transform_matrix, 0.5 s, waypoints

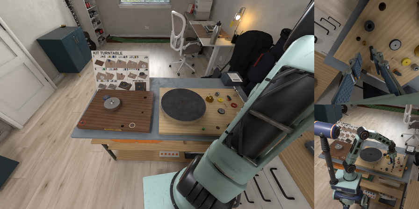R 321 -404 135, 12 -12 -99, 73 69 0, 30. Base. Camera -2 124 640, 66 -9 -74, -14 -99 0
matrix: -0.678 0.726 0.117 0.321 0.716 0.688 -0.118 -0.404 -0.166 0.004 -0.986 0.135; gripper: 0.030
base: 0.000 0.000 0.000

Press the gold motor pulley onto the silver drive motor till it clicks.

matrix: -0.671 0.733 0.114 0.320 0.721 0.681 -0.128 -0.409 -0.172 -0.004 -0.985 0.129
